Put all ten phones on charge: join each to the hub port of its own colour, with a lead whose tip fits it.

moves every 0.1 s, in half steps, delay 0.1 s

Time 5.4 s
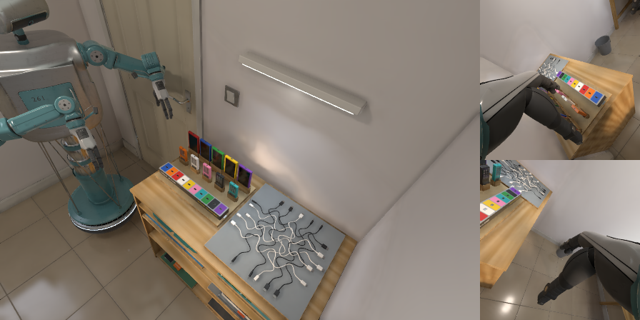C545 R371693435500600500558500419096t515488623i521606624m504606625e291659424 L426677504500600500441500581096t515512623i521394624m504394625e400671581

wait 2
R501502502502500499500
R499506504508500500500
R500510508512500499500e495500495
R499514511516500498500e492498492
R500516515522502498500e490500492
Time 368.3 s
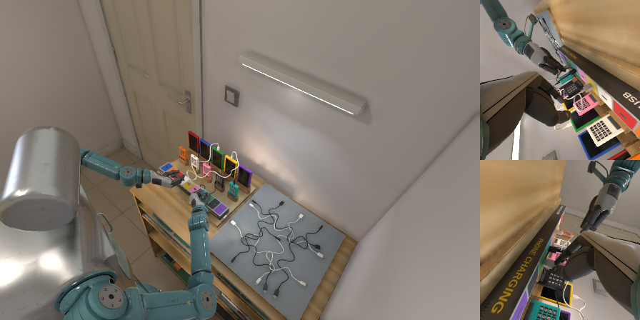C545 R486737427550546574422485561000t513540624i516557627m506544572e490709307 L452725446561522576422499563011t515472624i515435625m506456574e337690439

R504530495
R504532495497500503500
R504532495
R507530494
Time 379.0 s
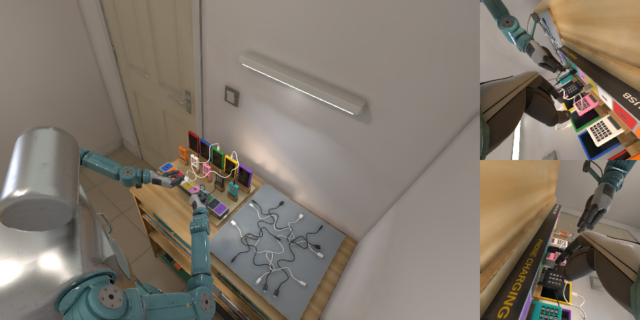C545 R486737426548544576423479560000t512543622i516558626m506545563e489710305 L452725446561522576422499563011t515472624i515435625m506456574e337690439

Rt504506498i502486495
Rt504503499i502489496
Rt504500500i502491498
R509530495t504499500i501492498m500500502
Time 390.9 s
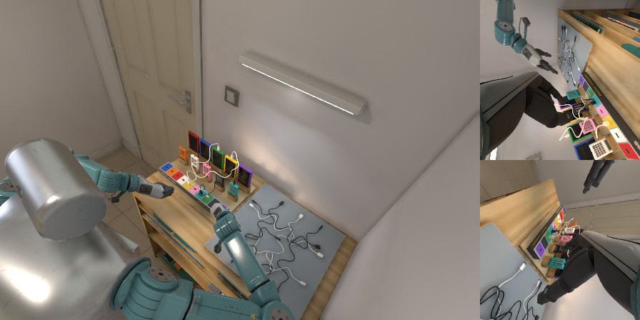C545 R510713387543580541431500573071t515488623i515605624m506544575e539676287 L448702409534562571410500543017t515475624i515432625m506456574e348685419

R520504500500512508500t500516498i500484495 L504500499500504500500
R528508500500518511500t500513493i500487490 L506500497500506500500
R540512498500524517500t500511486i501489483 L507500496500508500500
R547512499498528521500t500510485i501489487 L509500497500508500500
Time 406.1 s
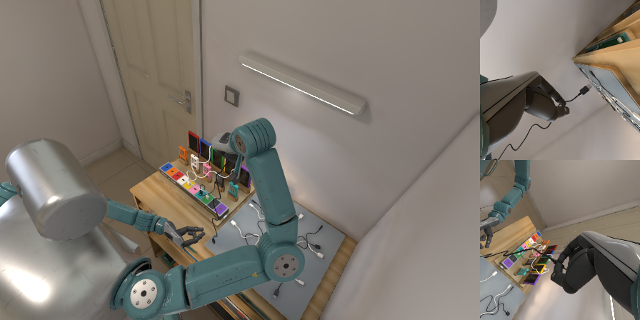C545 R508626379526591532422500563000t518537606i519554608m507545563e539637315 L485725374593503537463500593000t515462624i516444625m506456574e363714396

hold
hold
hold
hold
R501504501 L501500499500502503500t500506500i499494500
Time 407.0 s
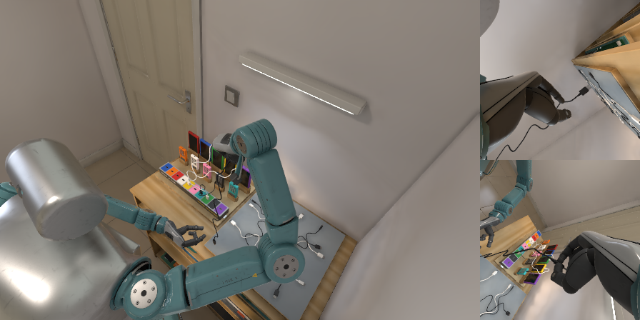C545 R509627380526591532422500563000t518537606i519554608m507545563e539638315 L486726374593509535465500594013t515473624i515434625m507456574e364711400

R515524510 L513508499491508531500
R513522507 L514508497491508534500
R510518504 L516510499491508534500
R504514501 L516510499491508534500
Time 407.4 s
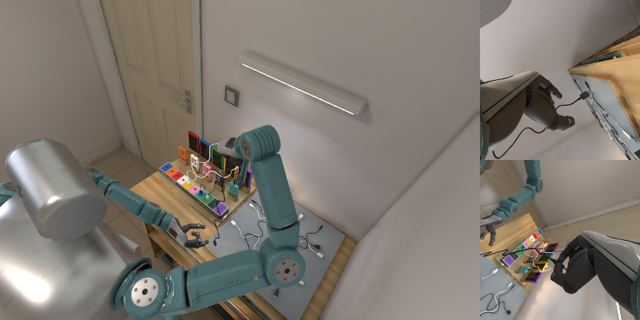C545 R512632382526591532422500563000t518537606i519554608m507545563e541641313 L489729373590533528471498596032t515485624i515421625m506456574e377693413

R501512501 L514510497491508534500
R500510500 L514510497491510534500
R500508500 L516510499491510534500
R500508500 L516510499491508534500
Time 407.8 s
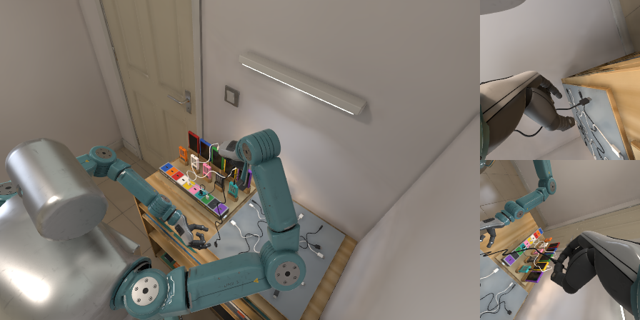C545 R512635382526591532422500563000t518537606i519554608m507545563e541643313 L491732372582553521477498597032t515486624i515421625m506456574e389676417

R500508500 L516508499492506532500
R500508500 L514506500494506528500
R500506500 L513506502494506523500e562432449
R500504500 L508506500494504517500e539466462
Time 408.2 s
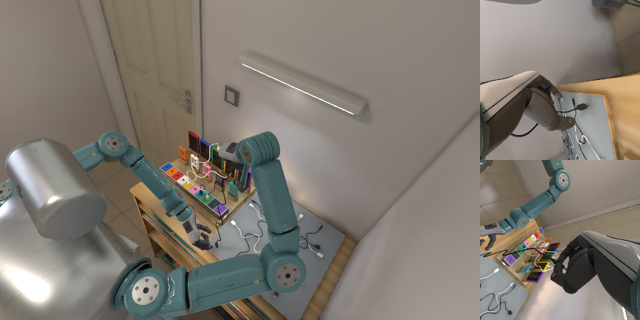C545 R512636382526591532422500563000t518537606i519554608m507545563e541644312 L494734372569571513482499598032t515486624i515421625m506456574e408652410

R500502500 L504504499497502511500
R500502500
hold
hold
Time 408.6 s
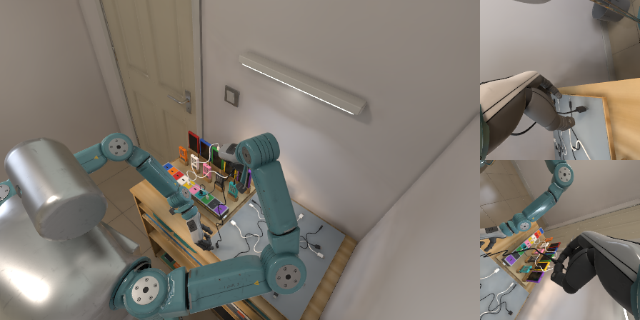C545 R512637382526591532422500563000t518537606i519554608m507545563e541644311 L495735372563577510484500599032t515486624i515421625m506456574e414647404

hold
hold
L501504499500496497500t500494500i500505500
L500510497502492493500
L500516494502486484500i500505500
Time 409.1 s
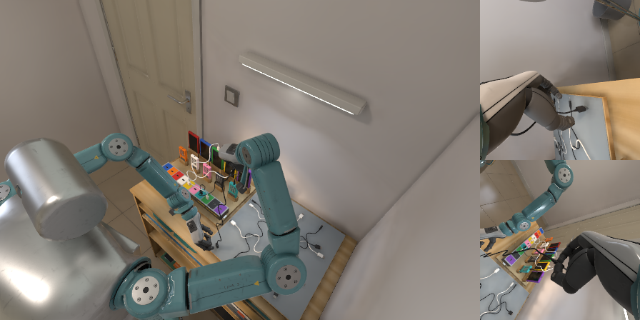C545 R513637382526591532422500563000t518537606i519554608m507545563e541644311 L495736371564576512482500598028t515483624i515423625m506456574e413648405

L502520493502478479500t500496500i500505500
L502524493502474476500t500496500i500505500
L503526494503472475500t500500499i500501500e418666502
L504526496505472473500t501491498i501509498m500500499
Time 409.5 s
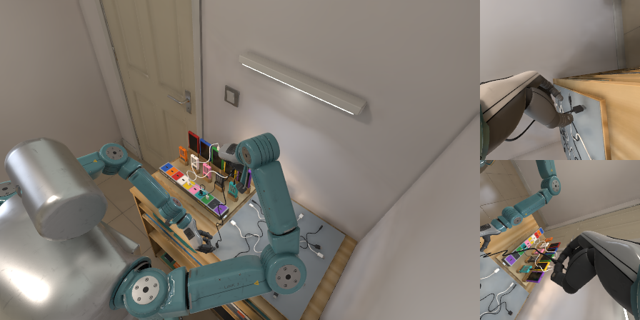C545 R512637382525591532422500563000t518537606i519554608m507545563e541644311 L496740370571566523467503594020t515478624i515429625m507456574e401671413

L506524494505472473500t500499500i500501500m499500500
L506526494505472473500t500493499i500507499m500500499
L507526496503474475500t501483496i502517495m500500497
L510522502503480480500t499502501i499497501m500500501
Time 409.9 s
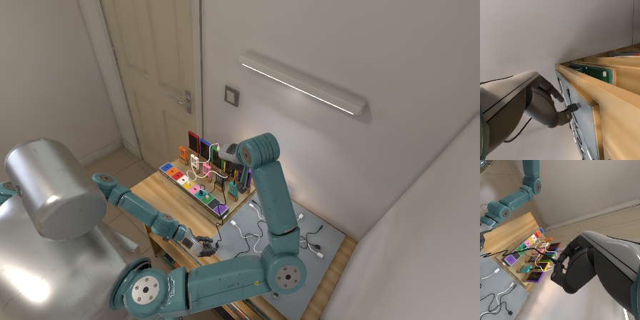C545 R512637382525591532422500563000t518537606i519554608m507545563e541644311 L497745370576551540449508586012t516472623i516435624m506456573e386702403

L514514503502488487500t499507502
L515508504500494494500m500500502
L513504504
Li500499500
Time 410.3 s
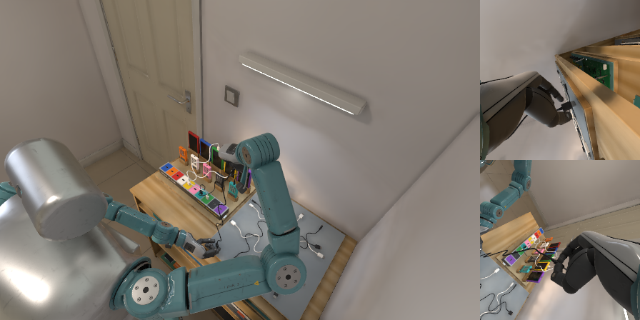C545 R512637382526591532422500563000t518537606i519554608m507545563e541644311 L500747372576545547443511581017t515475624i515431626m506456574e383713391

hold
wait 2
Lt501496500i500504500
Lt500494500i500506500
Lt500494500i500506500
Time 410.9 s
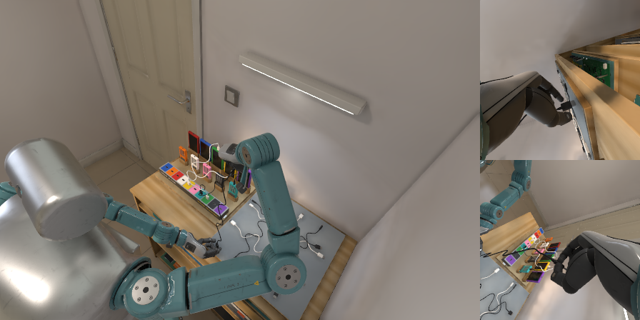C545 R512637382526591532422500563000t518537606i519554608m507545563e541644311 L500748372576545547443511581013t515473625i515433626m506456574e383713391

Lt500495500i500506500
Lt500496500i500506500
Lt500495500i501506500
Lt500495500i501505500
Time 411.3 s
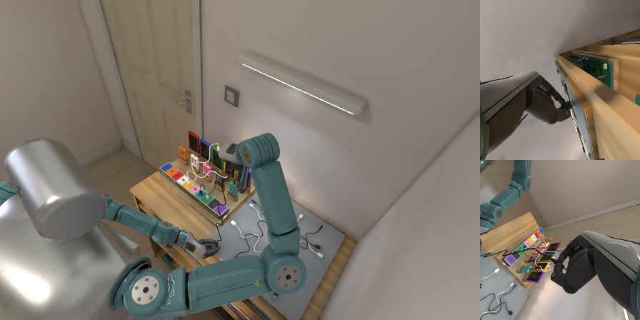C545 R512637382526591532422500563000t518537606i519554608m507545563e541644311 L500747372576545547443511581006t515468625i515439626m506456574e383713391

Lt501496498i501505498
Lt501493497i501509496m500500498
Lt501490496i502512495m500500497
Lt501489497i502510497m500500497
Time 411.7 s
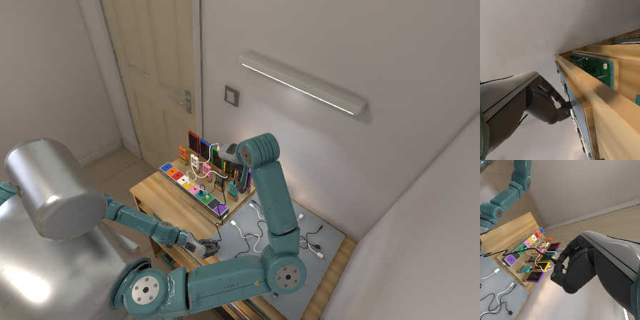C545 R512637382526591532422500563000t518537606i519554608m507545563e541644311 L500747372576545547443511581004t515468624i516441625m506456573e383713391

Lm500500497
Lm500500497
Lm500500497
hold
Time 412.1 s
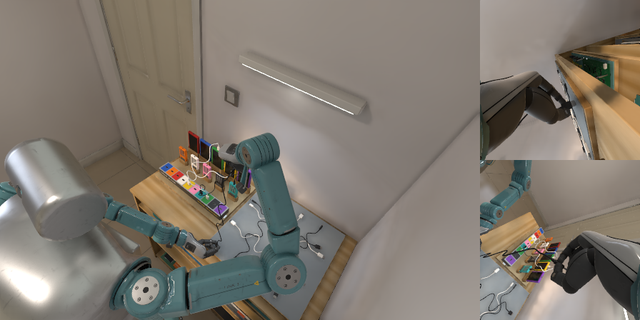C545 R512637382526591532422500563000t518537606i519554608m507545563e541644311 L500747372576545547443511581004t515467624i516441626m506456568e383713391

L501500501t501488496i501513495m500500497
L501494501501498501500t502480492i503521491m500500497
L503484503503498503500t503475490i504525489m500500497
L504468504504496504500m500500497
L504456507506496506500m500499498
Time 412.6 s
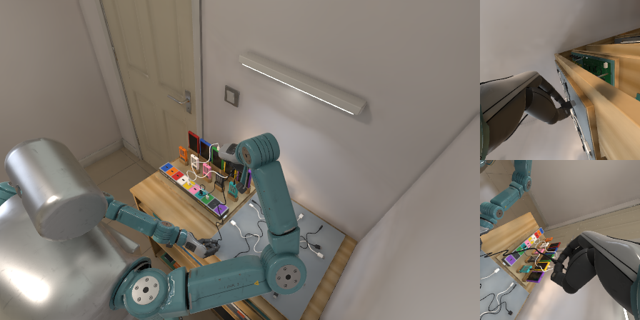C545 R512637382526591532422500563000t518537606i519554608m507545563e541644311 L500746372575545548442510581003t515466624i516442625m507456565e384712392

L503442511506494509500m500499498
L501430518507492510500
L493424524504494510500
L485420531500496511500
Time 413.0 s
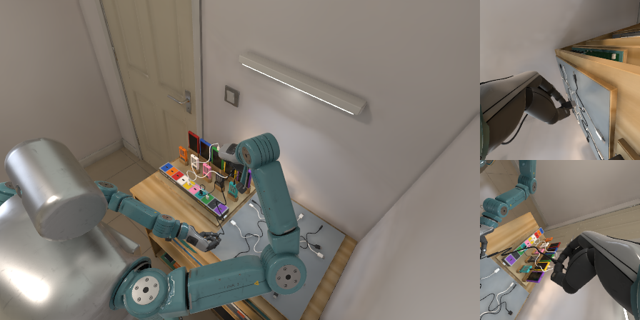C545 R512637382526591532422500563000t518537606i519554608m507545563e541644311 L501732376569548554438502578003t515466624i517442625m507455563e388702401

L478418538496496510500
L474416542493496510500
L471416542491496511500
L473418541493498510500
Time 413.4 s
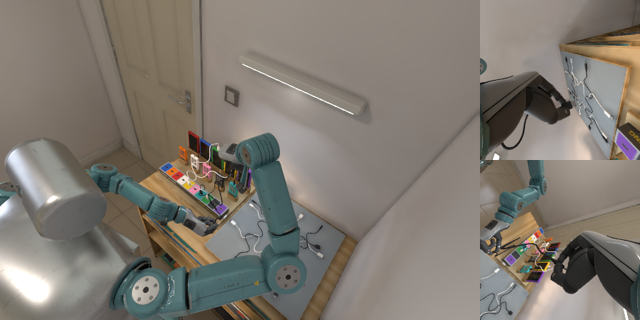C545 R512637382526591532422500563000t518537606i519554608m507545563e541644311 L496717383565554554436500577003t515466624i517442625m507455563e388691410

L475428538494498508500t504475490
L480440531493498507500
L486458520
L491474514497498503500
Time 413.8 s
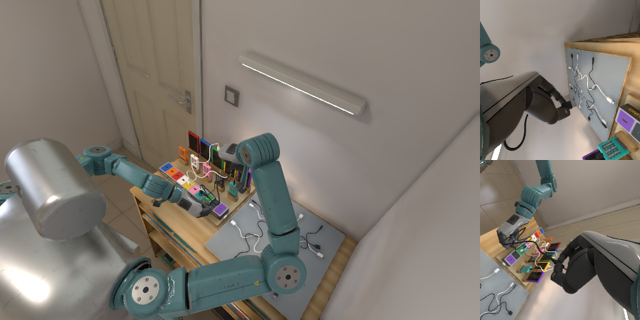C545 R512637382526591532422500563000t518537606i519554608m507545563e541644311 L491702390560560552435500576003t515466624i517442625m507455563e384677418

L496488507
hold
Lt505475490
Rt503523483i505478483
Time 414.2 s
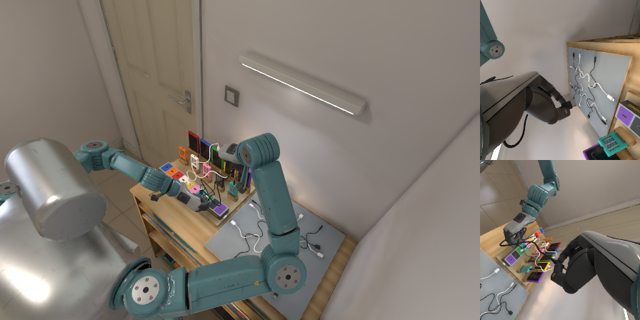C545 R512637382526591532422500563000t518537606i519554608m507545563e541644311 L489698392559562552434500575003t515466624i517442625m507455563e383674420

hold
hold
hold
hold
